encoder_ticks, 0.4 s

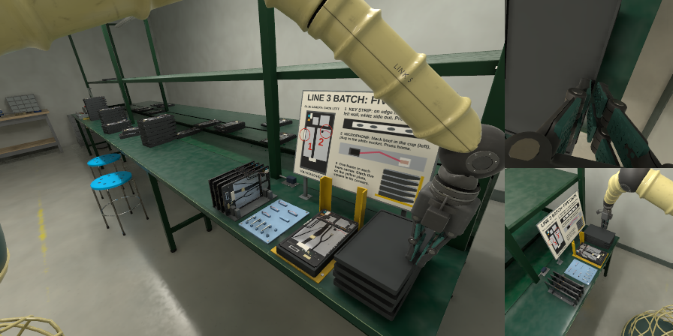R joints 110 11 -43 87 62 -53 115, 683 -643 112, 3 14 -99, -23 -96 -14, 8. Torso joints 725. Camera 192 -614 503, 71 57 -41, 59 -80 -9
3302,2168,1554,3036,2757,1449,3358,8,725

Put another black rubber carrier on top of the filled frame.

3300,2172,1561,3038,2764,1462,3349,9,725
